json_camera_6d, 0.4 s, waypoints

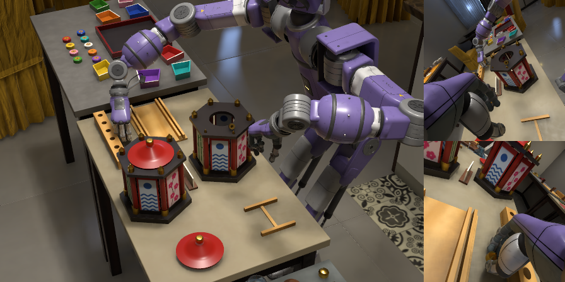R -294 -21 2143, 2 79 61, 6 61 -79, 14, tips 15 31 124, 24 60 125, 6 60 125, -10 40 66. L 143 34 1659, 2 79 61, 69 44 -58, 31, tips 15 -24 125, 24 -70 125, 6 -70 126, -10 -41 66. Base. Camera 1270, -2 -79 -61
{"right": {"position": [-0.294, -0.021, 2.143], "rotation": [0.998, -0.053, 0.038, 0.062, 0.609, -0.790], "gripper": 0.014, "thumb": [0.015, 0.031, 0.124], "index": [0.024, 0.060, 0.125], "middle": [0.006, 0.060, 0.125], "ring": [-0.010, 0.040, 0.066]}, "left": {"position": [0.143, 0.034, 1.659], "rotation": [0.724, -0.432, 0.538, 0.690, 0.435, -0.578], "gripper": 0.031, "thumb": [0.015, -0.024, 0.125], "index": [0.024, -0.070, 0.125], "middle": [0.006, -0.070, 0.126], "ring": [-0.010, -0.041, 0.066]}, "base": [0.000, 0.000, 0.000]}

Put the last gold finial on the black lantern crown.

{"right": {"position": [-0.294, -0.020, 2.143], "rotation": [0.998, -0.053, 0.038, 0.062, 0.609, -0.790], "gripper": 0.000, "thumb": [0.016, 0.038, 0.123], "index": [0.023, 0.057, 0.125], "middle": [0.006, 0.057, 0.125], "ring": [-0.010, 0.040, 0.065]}, "left": {"position": [0.144, 0.034, 1.658], "rotation": [0.724, -0.432, 0.538, 0.690, 0.435, -0.578], "gripper": 0.031, "thumb": [0.015, -0.023, 0.125], "index": [0.024, -0.069, 0.125], "middle": [0.006, -0.070, 0.126], "ring": [-0.010, -0.041, 0.066]}, "base": [0.000, 0.000, 0.000]}
